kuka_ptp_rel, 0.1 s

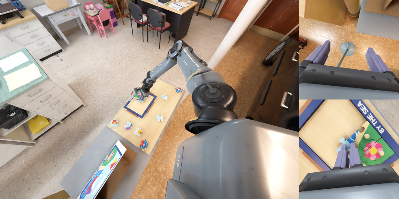R joints 65 70 -123 80 -14 10 -118, 394 -497 47, 26 24 -93, 68 -73 0, 10. L joints -27 -7 25 138 38 -97 102, 245 423 212, 23 12 -96, -25 -95 -18, 94. Torso joints 647. Base. Head -73 61. Camera 179 -62 902, 14 -46 -88, -96 -29 0

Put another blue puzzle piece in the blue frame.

R: PTP_REL {A1 -0.53, A2 -0.42, A3 0.02, A4 -0.57, A5 0.48, A6 0.16, A7 0.13}
R: GRIP(0.4)
